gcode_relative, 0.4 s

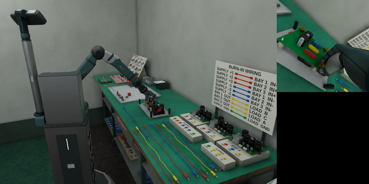R 185 -589 881, 0 0 -100, 18 -98 0, 10, tips 15 29 124, 15 63 126, 6 44 68. Base. Camera -1343 -415 1527, 94 -5 -33, -6 -100 -3

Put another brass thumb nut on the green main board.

G91 G1 X0.0 Y0.2 Z-0.5 A0.0 B0.0 C0.0 S19.3
M100 (thumb) 0.0 -11.2 1.1
M100 (index) -0.6 14.9 1.5
M100 (middle) 0.1 0.0 1.8
